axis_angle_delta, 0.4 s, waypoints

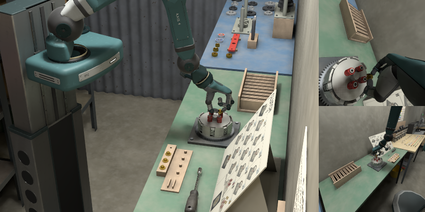R 471 300 103, 16 -13 -98, 63 78 0, 6, tips 18 32 107, 19 61 108, 6 44 63. Base. Camera 1182 -1097 1041, -50 71 -50, 83 56 -2

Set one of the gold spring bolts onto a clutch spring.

position: 0.0 -0.2 -0.5; gripper: 0.0; thumb: 0.1 0.8 -0.4; index: 0.1 -0.9 -0.5; middle: 0.0 0.0 0.0
base: 0.0 0.0 0.0
